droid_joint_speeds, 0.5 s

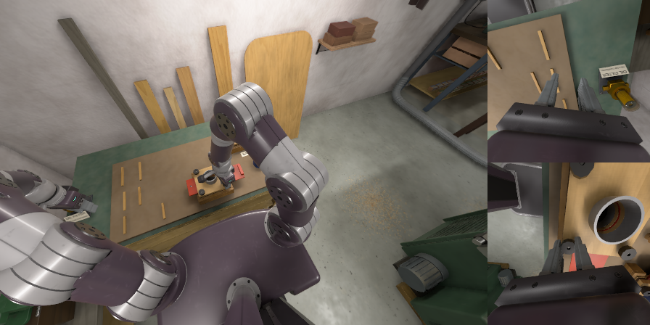R joints -24 15 34 114 0 16 96, 334 -67 939, 1 0 -100, 95 31 1, 25. L joints 39 30 23 83 1 45 -61, 406 467 994, 0 -1 -100, 37 93 0, 40. Torso joints 756. Base. Camera 7 -24 1618, 50 -20 -84, -37 -93 0

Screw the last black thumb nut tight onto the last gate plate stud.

[-0.01, 0.01, 0.00, -0.01, -0.02, 0.01, 0.04, 0.58, 0.00, 0.00, 0.00, 0.00, 0.00, 0.00, 0.00, 0.58, 0.000, 0.000, 0.000, 0.000]
